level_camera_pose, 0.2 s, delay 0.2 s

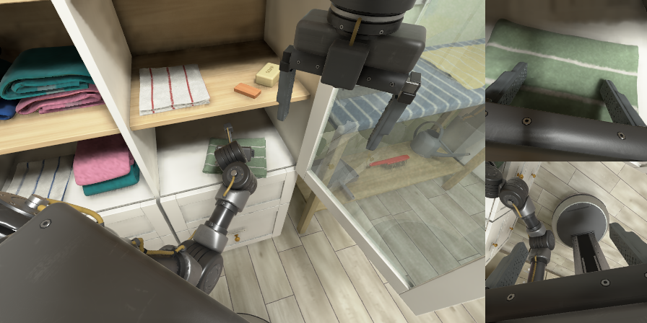R 111 201 241, 0 100 0, 88 0 -48, 110. L -23 625 593, 5 67 74, 100 0 -7, 100. Camera 644, 0 76 66, 100 0 0
R528550310500600500588500452110 L494656398505567574600500493100

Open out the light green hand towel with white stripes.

L499657395486567573598501518100
